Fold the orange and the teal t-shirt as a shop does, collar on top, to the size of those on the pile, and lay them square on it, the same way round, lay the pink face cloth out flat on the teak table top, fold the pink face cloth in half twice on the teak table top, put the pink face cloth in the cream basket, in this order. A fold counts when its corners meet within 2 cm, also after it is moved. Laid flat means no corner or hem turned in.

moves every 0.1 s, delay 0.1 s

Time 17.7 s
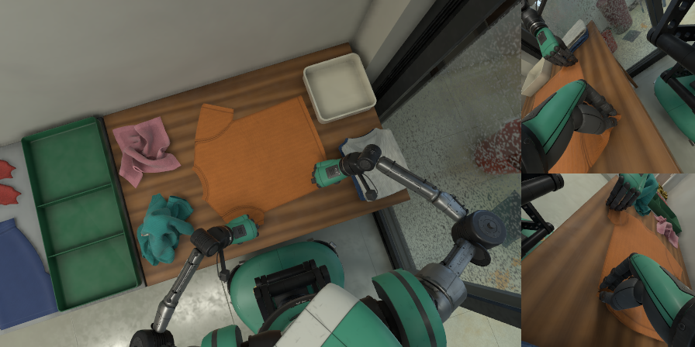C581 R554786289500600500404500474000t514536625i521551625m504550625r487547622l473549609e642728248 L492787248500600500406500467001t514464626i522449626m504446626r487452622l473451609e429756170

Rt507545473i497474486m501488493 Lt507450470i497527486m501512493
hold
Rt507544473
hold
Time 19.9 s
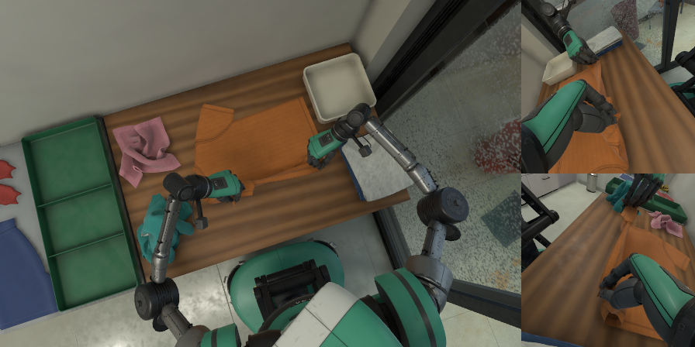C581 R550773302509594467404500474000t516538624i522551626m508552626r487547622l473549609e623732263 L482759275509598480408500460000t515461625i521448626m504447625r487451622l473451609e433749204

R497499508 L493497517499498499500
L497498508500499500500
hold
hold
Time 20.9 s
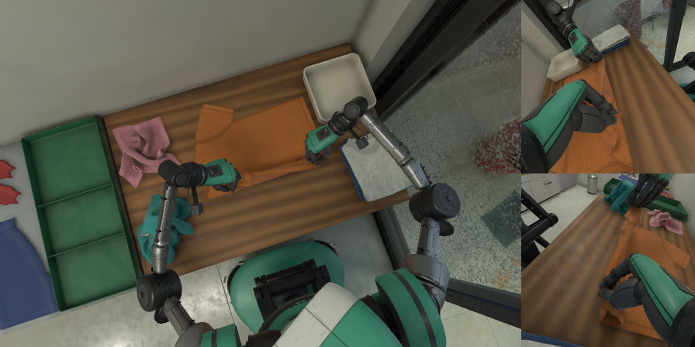C581 R549773304510593464404500474000t516538624i522551626m508552626r488547622l473549609e617732266 L480758281510597478409500458000t515461625i521448626m504447625r487451622l473451609e435746210

R501504497 L501505494
R502506495 L502508491
R502507494 L504509490
R502508493 L504510489
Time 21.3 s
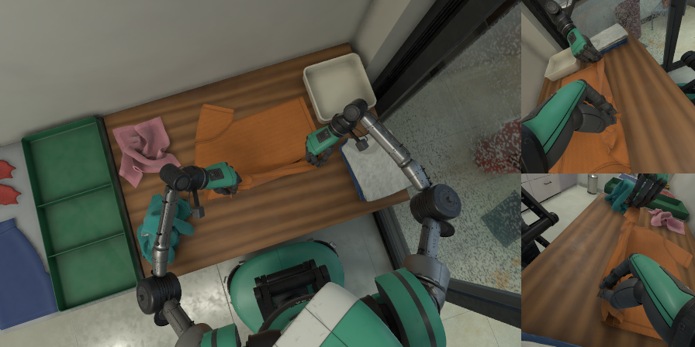C581 R549775303510593464404500474000t516538624i522551626m508552626r488547622l473549609e618732265 L480760278510597478409500459000t515461625i521448626m504447625r487451622l473451609e434747208

R502508494 L504510489
R502507495 L502509490
R502505496 L502507492
R501503497
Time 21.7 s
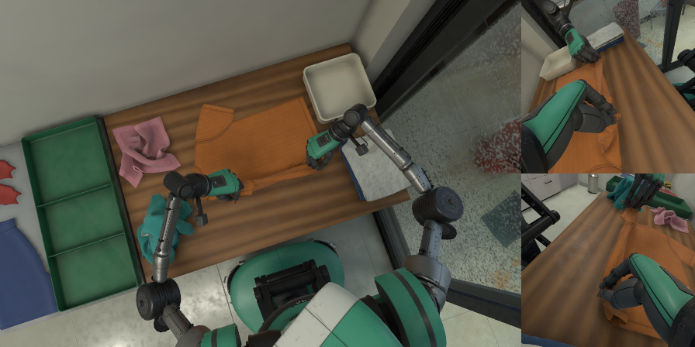C581 R550778301510593464404500474000t516538624i522551626m508552626r488547622l473549609e620734264 L482764274510597478409500458000t515461625i521448626m504447625r487451622l473451609e434750204

hold
hold
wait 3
R500499503499500500500 L498500505499499499500
R499499506497500499500 L496501512497499499500
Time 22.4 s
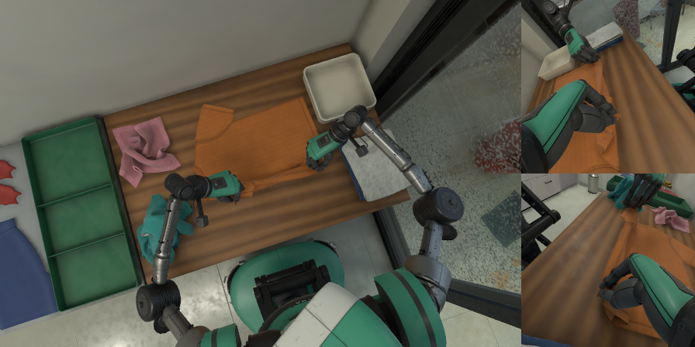C581 R550778300510593464404500474000t516538624i522551626m508552626r488547622l473549609e621734263 L482765274510597478409500458000t515461625i521448626m504447625r487451622l473451609e433751203

R497499510496500499500 L494502519496498498500
R497499512495499498500e482496510 L493503522495498498500
R497499514495499498500e479495511 L491505524495497498500
R497499514495500498500e477495511 L491507526495497498500
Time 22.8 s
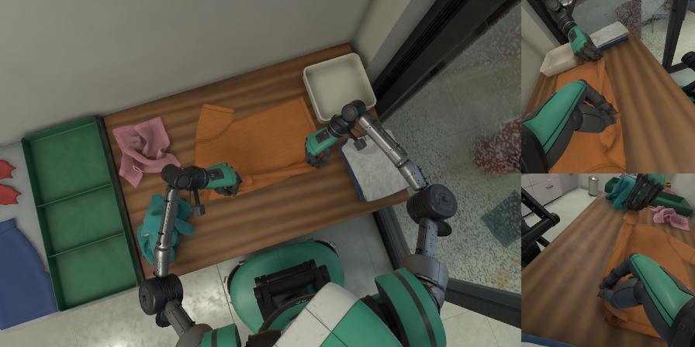C581 R549778304511591459404500473000t516538624i522551626m508552626r488547622l473549609e615734266 L480766280513595473410500456000t515461625i521448626m504447625r487451622l473451609e436749208

R496500514495500499500 L490509528495496497500
R496500515495500499500 L490511528495496497500
R496502514496500499500 L490515526495495497500
R497502513496500498500 L490517525496495498500
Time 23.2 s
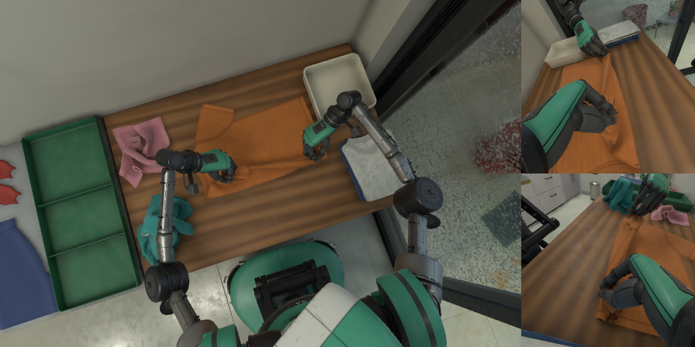C581 R548778309513587453404500473000t516538624i522551626m508552626r488547622l473549609e605732270 L477769290519592466412501453000t515461625i521448626m504447625r487451622l473451609e441745217

R498503512 L491518522496495498500
R498503510498500499500 L492518519497495499500
R498503508498500499500 L493517515497496499500
R499502506498500499500 L494514512498497499500
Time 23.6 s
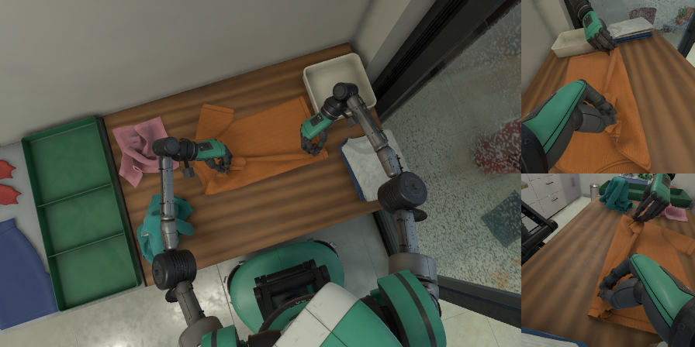C581 R547779314514585449404500474000t516538624i522551626m508552626r488547622l473549609e595730273 L474776299524589462415500447000t515461625i521447626m504447625r487451622l473451609e446740225

R499501504 L496508508499498500500
hold
Lr502508496
hold
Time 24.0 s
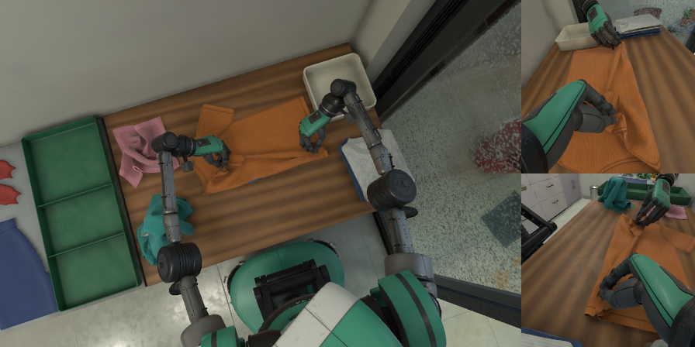C581 R546779316515584447404500474000t516539624i522551626m508552626r488547622l473549609e588728274 L472780303526588460417500445000t515461625i521447626m504447625r487450623l473451609e450737229

hold
hold
hold
R502497498502500501500 L501492496502500501500
R502495496504500501500 L502483493503502502500
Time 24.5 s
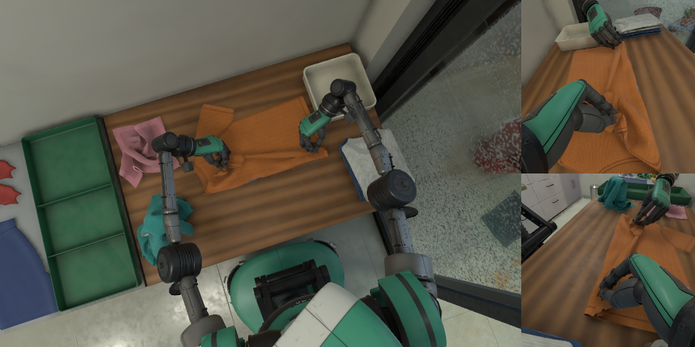C581 R546779316515584448404500474000t516539624i522551626m508552626r488547622l473549609e588728274 L472780303526588461417500445000t515461625i521447626m504447625r488453621l473451609e450737229

R503492494505500501500 L504476489504503502500
R503491493506500502500 L505474487505503503500
R504491491507500502500 L506474483506503503500
R504492488508500502500 L507474479506504504500
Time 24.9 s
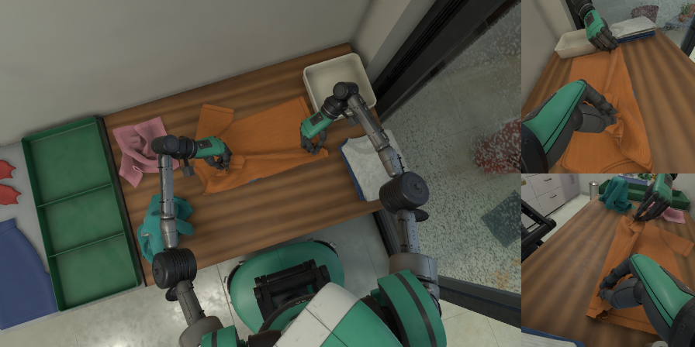C581 R546777315513587453404500473000t516539624i522551626m508552626r488547622l473549609e598730272 L474773300522591465415500448000t515461625i521447626m504447625r488454621l473451609e445740224

R504493486508500502500 L509476474506505504500
R505496484509500503500 L510479470507505504500
R507497481511500504500 L512484463509505505500
R508498477513500504500e545498480 L514487456510505505500
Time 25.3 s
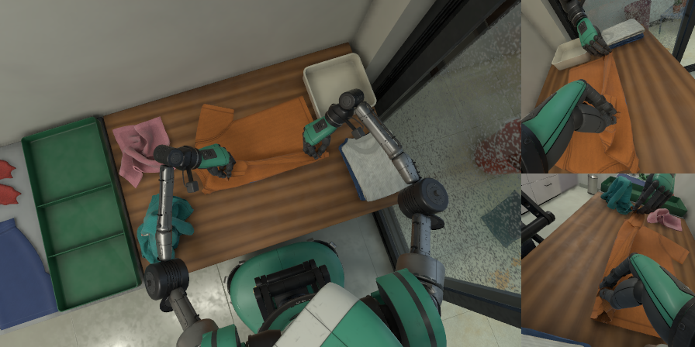C581 R548775310511592464404501473000t516539624i522551626m508552626r488547622l473549609e611731268 L477764291515595473412500453000t515461625i521447626m504447625r488454621l473451609e440744216

R509498473514500504500 L517489450511506505500
R509499472514500504500 L517492448511506505500
R509501474513500504500 L516500450509505504500
R508504477510500503500 L515508454507504503500
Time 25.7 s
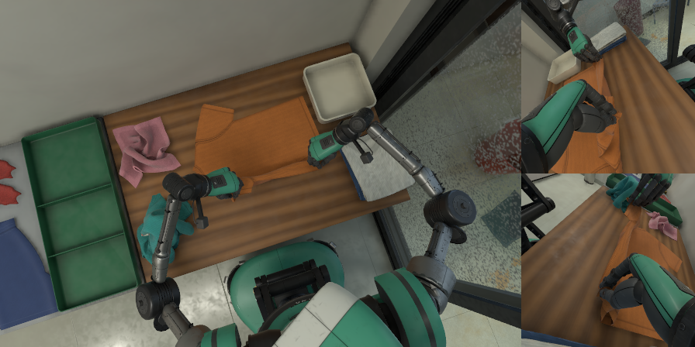C581 R551775301506598482404501473000t516539624i522551626m508552626r488547622l473549609e628730260 L482760274506599488408501460000t515461625i521447626m504447625r488454621l473451609e433750202

R507507479508500503500 L514519458505503502500
R506511481507500502500 L513527462504503502500
R505513483507500502500 L512531466504503502500
R505512486506500502500 L511530471504503502500
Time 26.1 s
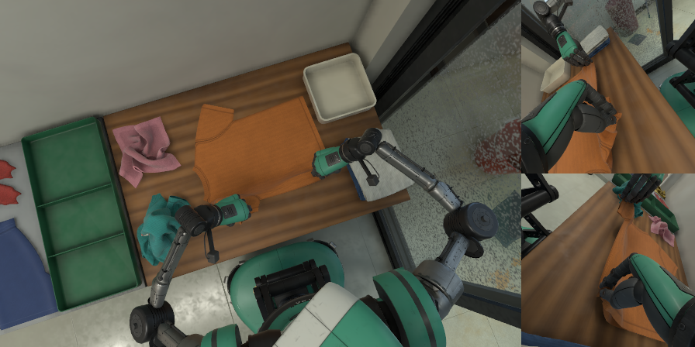C581 R553778294502600494404501474000t516539624i522551626m508552626r488547622l473549609e638728252 L487767258502600496407500464000t515461625i521447626m504447625r488455621l473451609e429754186

R504511489 L508527477
R503510491 L507525482
R502509493 L505522486
R502507495 L504520489
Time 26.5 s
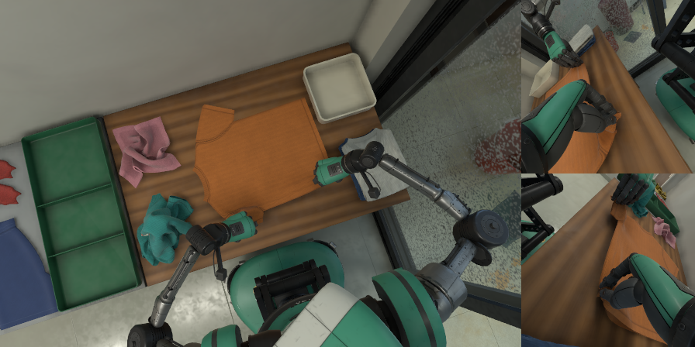C581 R555782289500600500404500474000t516539624i522551626m508552626r488547622l473549609e643727248 L491778248500600500406500466000t515461625i521447626m504447625r488455620l473451609e428755174

R502506495 L503517492
R501506496 L503514494
L502508496
L500503498
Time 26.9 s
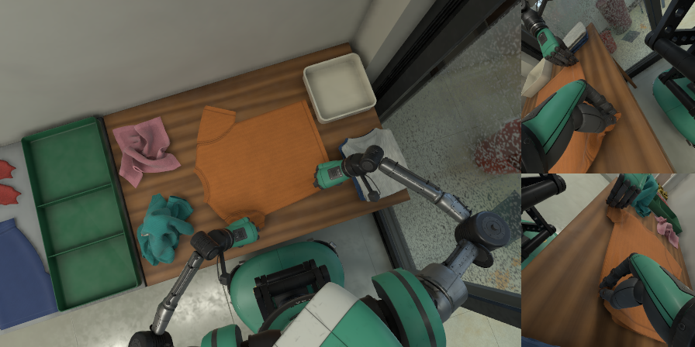C581 R555785287500600499404500474000t516539624i522551626m508552626r488547622l473549609e643727247 L492785245500600500406500466000t515461625i521447626m504447625r488456620l473451609e428756169

hold
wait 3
Rt506541476i496477488m497488493r500501500l499501500 Lt506456473i497527486m500510494r500500499l499499500
Rt503523489i498492496m497497497r499508500l497509501 Lt503475487i499510495m500500498r499491502l497491501
Rt500495499i499514501m496513500r499519502l498521501 Lt501504497i500490499m500486500r498477503l498479501
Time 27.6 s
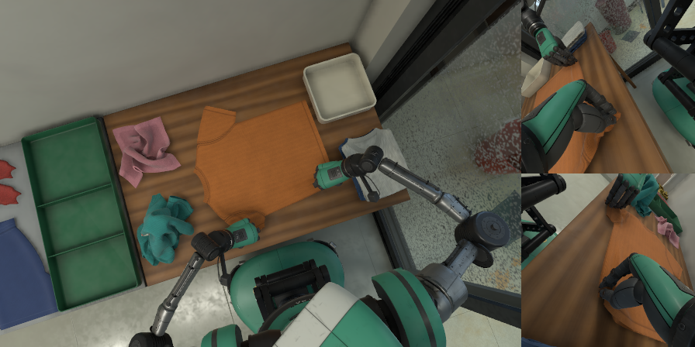C581 R555786287500600499404500474000t516539624i522551626m508552626r488547622l473549609e643727247 L492786245500600500406500466000t515461625i521447626m504446625r488456620l473451609e428756168

Rt499481500i500521500m497521500r500528501l501521500 Lt500520499i499481499m501485500r499474502l501476500
Rt500476501i499521500m498520500r500519500l501515499 Lt500524500i499479499m500482500r501482500l502483499
Rt500482501i499514499r501510498l501509499 Lt500519501m500489500r501490499l502492499
Rt500494500i499505499m499504500l501506499 Lt500506501i500495500m500495501l501496499
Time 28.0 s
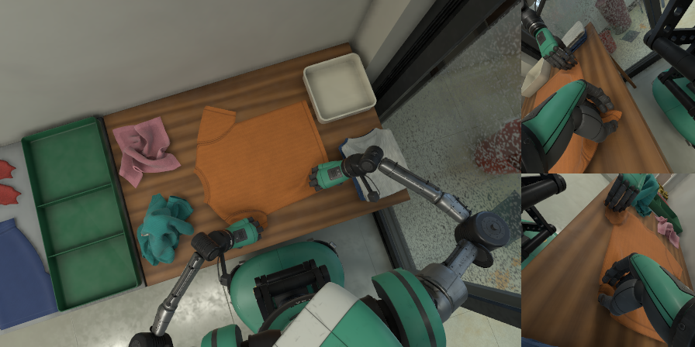C581 R555786287500600499404500474031t515525624i522570626m505571625r487573623l472571610e643727247 L492786245500600500406500466030t515475624i521430625m504430625r487430622l472427610e428756168

Lr500497500
Rt500501500 Lm500501500l500499500
Li500501500
hold
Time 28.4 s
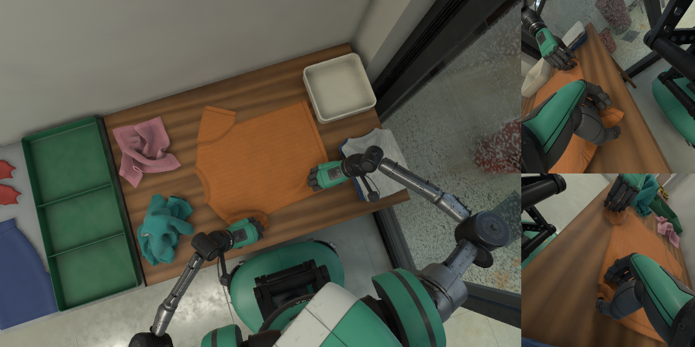C581 R555786287500600499404500474041t515519624i521575625m504575625r488575622l473577609e643727247 L492786245500600500406500466040t515481625i521426625m504425625r488425622l472423609e428756168

hold
R500495500501503500500t500504500i500496500m500495500r500495500l500495500 L501495500500497500500t500495500i500504500m500504500r500505500l500504500
R500490500501507500500t500505500 L501489500500493500500i500505500
R500485500500510500500i500496500 L500484500500489500500m500504500l500504500
R500483500500512500500t500505500r500495500l500495500 L500481500500487500500t501490498i500505499
R500481500500514500500t501516496i500492498m500496498r500495500l500495500 L500480500500487500500t500499500i500501500
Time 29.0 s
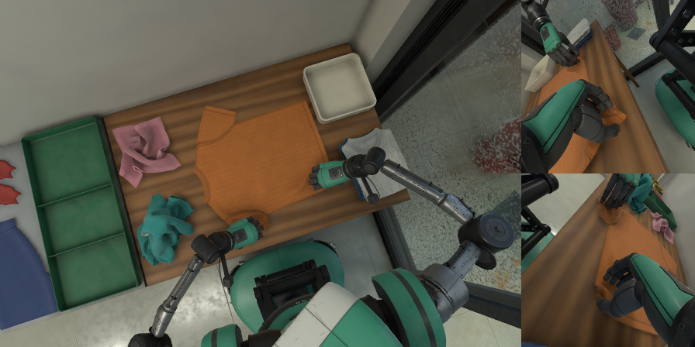C581 R555782287500600500402500481032t515523624i521571625m504570625r488570622l473573609e645725245 L492783245500600500409500459032t515477625i521430625m504429625r488430622l472427609e428755168

R500481500500514500500t500502500i500499500m500499500r500501500l500501500 L500480500500487500500
R500484500500512500500t499496501r500503500l500503500 L500483499500488500500
R500487500500509500500 L500486499500490500500
R500492500500505500500 L500492500
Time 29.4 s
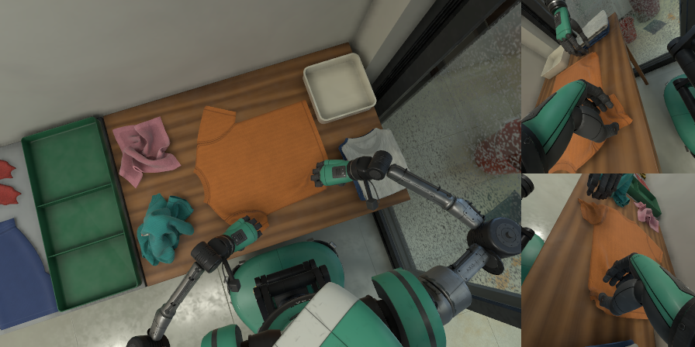C581 R555775287500600500400500500025t515529624i521568625m504569625r488569622l473571609e648720243 L492775245500600500418500443029t515475625i521431625m504430625r488430622l472428609e427754167

hold
R500500500
hold
hold
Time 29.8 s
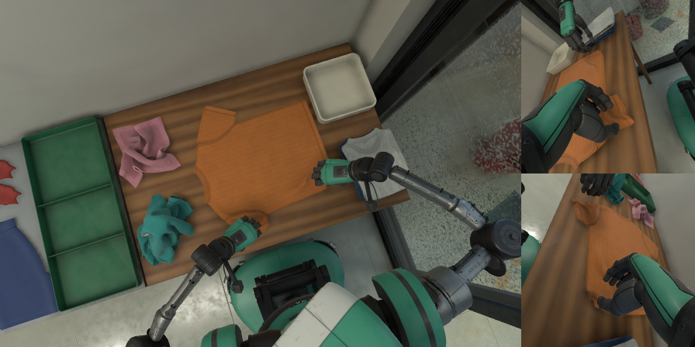C581 R555773287500600500400500504029t515525624i521569625m504569625r488570622l472572609e649719242 L492773245500600500421500439029t515475625i521431625m504430625r488430622l472428609e427754168

R500500500
R499500502 L499500502 B498500500
R498500505 L498500505 B495500500
R498499508 L498500508 B492501500
R498499509 L498499509 B490501500
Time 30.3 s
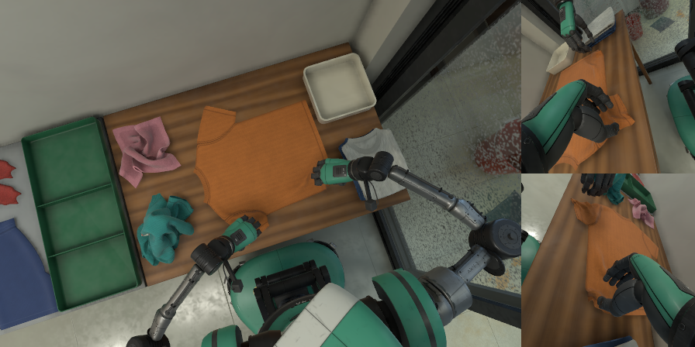C581 R555774288500600500400500504029t515525624i521569625m504569625r488570622l472572609e648720242 L492773245500600500421500439029t515475625i521431625m504430625r488430622l472428609e427754167

R497499511 L497499511 B488501500
R496500513 L496500513 B486500500
R496500514 L496500514 B485500500
R496500515 L496500515 B484501500
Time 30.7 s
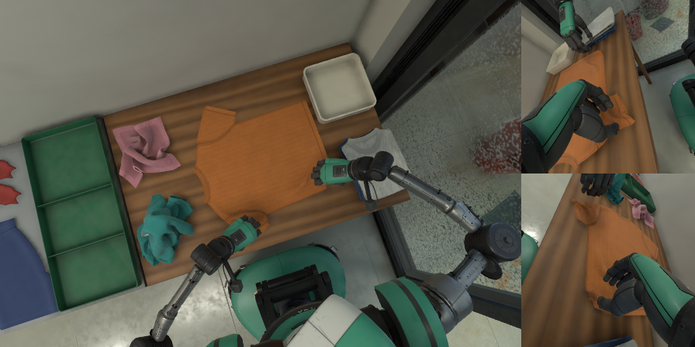C581 R555773287500600500400500504029t515525624i521569625m504569625r488570622l472572609e647723240 L492773245500600500421500439029t515475625i521431625m504430625r488430622l472428609e429755167

R496499516 L496499515 B483501500
R495499516 L495499516 B483501499
R496500514e492502509 L495500515 B484500499
R497500514 L497500514 B485501500
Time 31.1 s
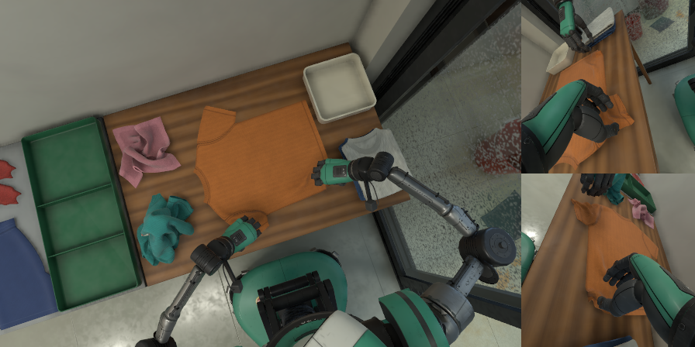C581 R555773287500600500400500504029t515525624i521569625m504569625r488570622l472572609e645726238 L492773245500600500421500439029t515475625i521431625m504430625r488430622l472428609e432756165

R497500513 L497500513 B487501500
R496500511 L497499511 B488501500
R497500509 L497500509 B490500500
R498500507 L498500507 B492500500
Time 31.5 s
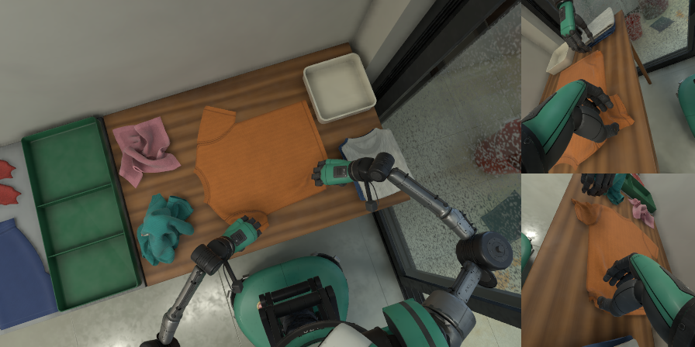C581 R555773287500600500400500504029t515525624i521569625m504569625r488570622l472572609e643727235 L492773245500600500420500439029t515475625i521431625m504430625r488430622l472428609e434756164

R499499505 L499500504
L499500503 B498500500
hold
R500500500
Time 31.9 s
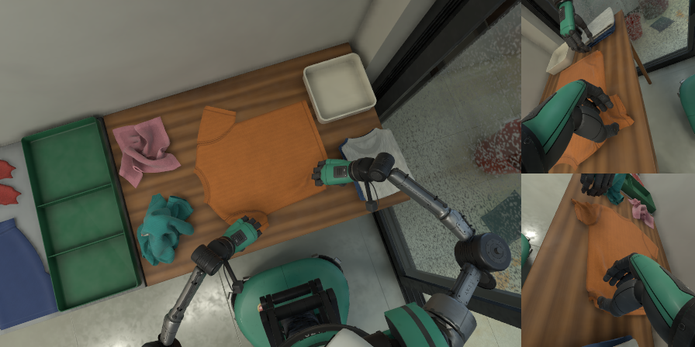C581 R555773287500600500400500504029t515525624i521569625m504569625r488570622l472572609e643727234 L492773245500600500421500439029t515475625i521431625m504430625r488430622l472428609e435757164

hold
hold
hold
R500501500500501500500t500504500i500498500m500497500r500497500l500497500 L500501500500496500500t500497500i500502500m500502500r500503500l500503500
R500502500500502500500t500506500i500496500m500495500r500495500l500495500 L500502500500493500500t500495499m500501500
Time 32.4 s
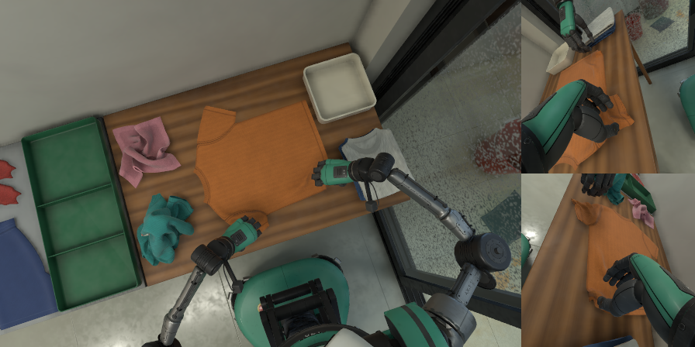C581 R555773287500600500400500504029t515525624i521569625m504569625r488570622l472572609e643727234 L492773245500600500421500439029t515475625i521431625m504430625r488430622l472428609e435757164

R500503500500503500500m500495500r500495500l500495500 L500503499500489500500t501484496i500508498m500503499
R499503500500504500500i500496500m500496500r500495500l500495500 L501503499500487500500t500498499i500501500m499500500
R499504500500505500500t501504499i500499500m500499500r500497500l500497500 L501504500500485500500t501491498i500505499m500503500
R499504500500506500500t502514496i500493499m500496499 L501505500500483500500t499508502i500497501m500501501
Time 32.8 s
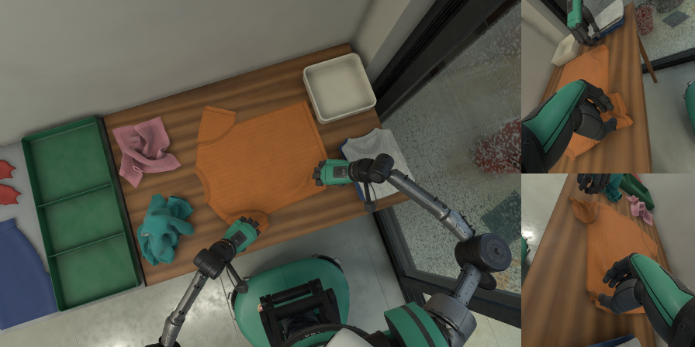C581 R555774287500600500400500508019t515530625i521565625m504564625r488564622l472566609e643728234 L492774244500600500430500429015t516465622i521437624m504432624r488433622l472431609e435757161

R500505500500506500500t500501500i501500500m500499500 L501505500500482500500
R500505500500506500500t500507498i500496499m500497499 L501505499500481500500
R499505500500506500500t499493502i500501501m500501501 L501505499500481500500
R499505500500506500500m500501500 L501506499500481500500
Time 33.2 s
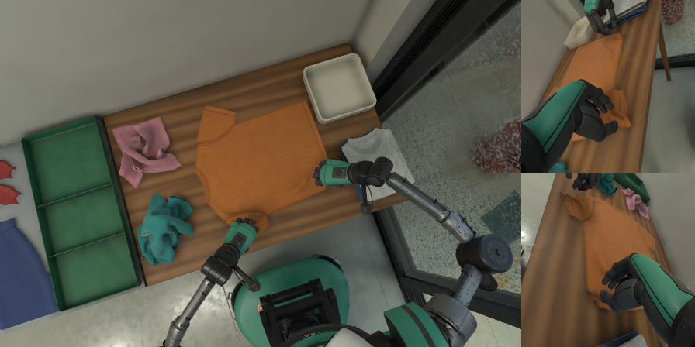C581 R555776287500600500401500516010t515537623i521562625m504561625r488563622l472565609e644728233 L493776245500600500449500414023t515472624i521434625m504433625r488433622l472431609e437759158

R499505500501506500500 L501505500500482500500
R499505500501505500500 L500505500500482500500
R499505500500505500500 L501504500500484501500
R499504500500505500500 L501504499500486501500
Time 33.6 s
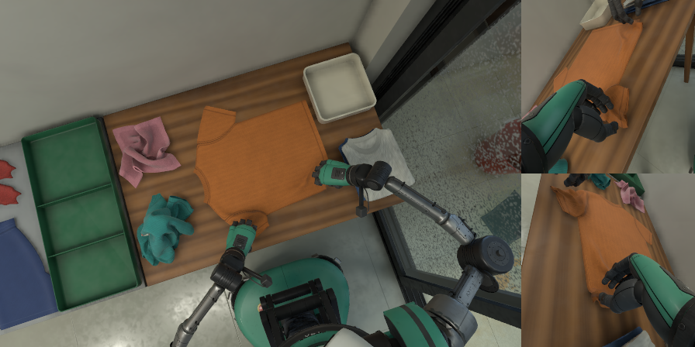C581 R555778287500600500403500524015t515532624i521562626m504562625r488563622l472565609e644728232 L493778245501600500473500404024t515473624i521434625m504433625r488433622l472431609e441763157

R500503500500504500500 L501503500500488500500
R500502500500503500500 L500503500500490500500
hold
hold
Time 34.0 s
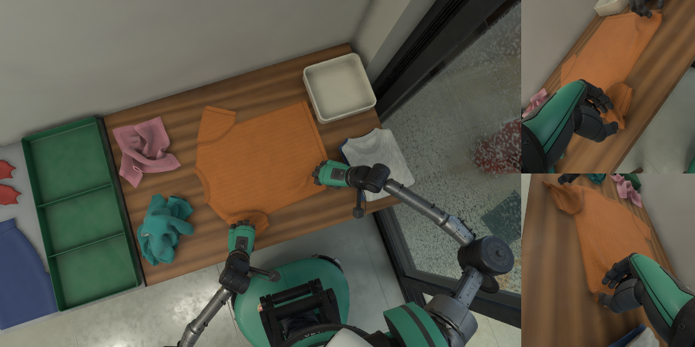C581 R555780287500600500404500530015t515532624i521562626m504562625r488563622l472565609e645728232 L493780245500600500491500400024t515473624i521434625m504433625r488433622l472431609e444765157

L500499500500500500500
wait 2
R500502500 L500503500
R500505500 L500506499
R500508499 L500509499
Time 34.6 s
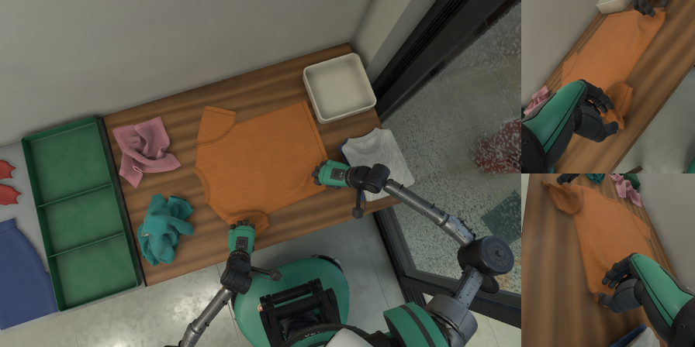C581 R554780288500600500405500530015t515532624i521562626m504562625r488563622l472565609e645728232 L493780245500600500492501400024t515473624i521434625m504433625r488433622l472431609e444766157

R500508499 L501511499
R500509499 L501512500
R500509500 L501511499
R500509500 L501509499
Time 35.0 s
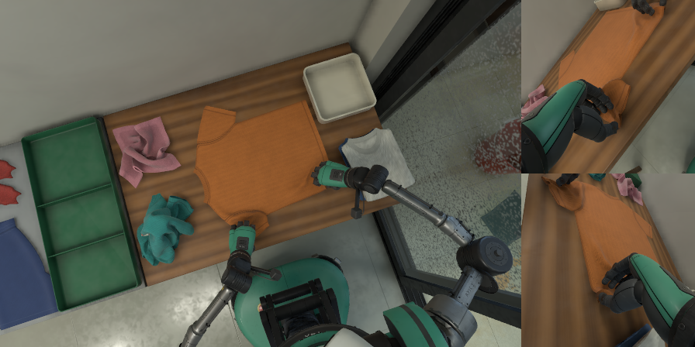C581 R554784287500600500405500530015t515532624i521562626m504562625r488563622l472565609e644729232 L493785244500600500492500400024t515473624i521434625m504433625r488433622l472431609e445766154

R500507500 L500508499
hold
L500502500
hold
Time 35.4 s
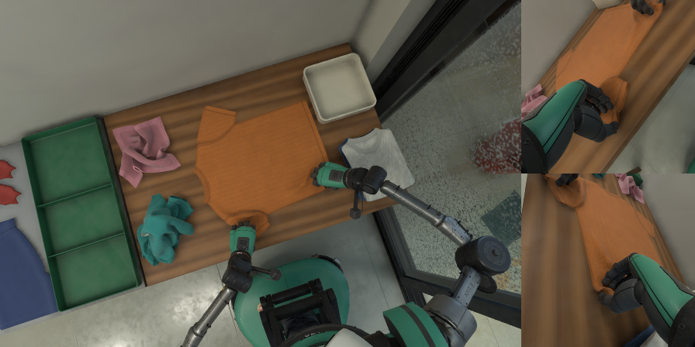C581 R554786287500600500405500530015t515532624i521562626m504562625r488563622l472565609e644730231 L493787244500600501492501400024t515473624i521434625m504434625r488433622l472431609e445766153

Ri500501500
L500502500499500500500
Lt501500500
Ri501501500 Li501499500
R501501500t500494500i501507500m501506501r500505500l500505500
R503501499t500489500i501514500m501514501r500511500l500511500
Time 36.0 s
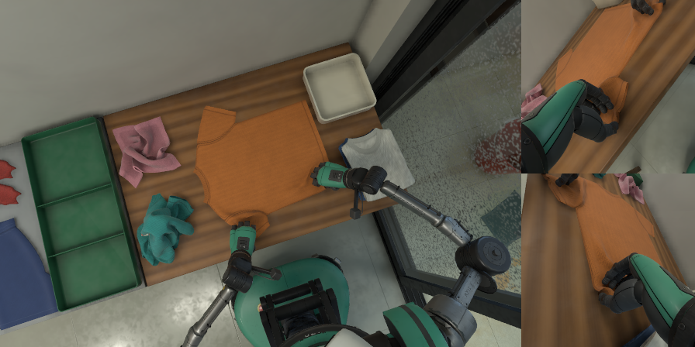C581 R554786287500600500405500530015t515532624i521562625m504562625r488563622l472565609e644730231 L493787244500600500492500400024t515472624i521434625m504434625r488433622l472431609e445766153

R504501499t500484500i500522499m501521500r500511500l500515500
R503501499t500485500i500524498m500524499r500512500l500515500
R503501499i499519498m500520499r500511500
R503501499i499506500m500513499 Li500499501
